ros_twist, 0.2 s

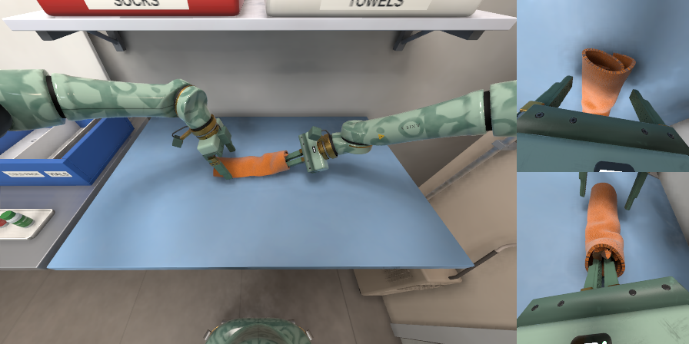R 575 -80 835, 14 79 -60, 88 18 44, 6. L 577 89 840, 2 -34 -94, 100 0 2, 104. Base. Head 0 50. Camera 207 0 1230, 64 0 -77, 0 -100 0

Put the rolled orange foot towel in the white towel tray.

right_twist: {linear: {x: 0.000, y: 0.000, z: 0.000}, angular: {x: 0.00, y: 0.00, z: 0.00}}
right_gripper: {position: 0.006}
left_twist: {linear: {x: 0.006, y: -0.021, z: -0.077}, angular: {x: -0.01, y: 0.05, z: 0.00}}
left_gripper: {position: 0.101}
cmd_vel: {linear: {x: 0.000, y: 0.000}, angular: {z: 0.00}}
head: {pan: 0.00, tilt: 0.00}
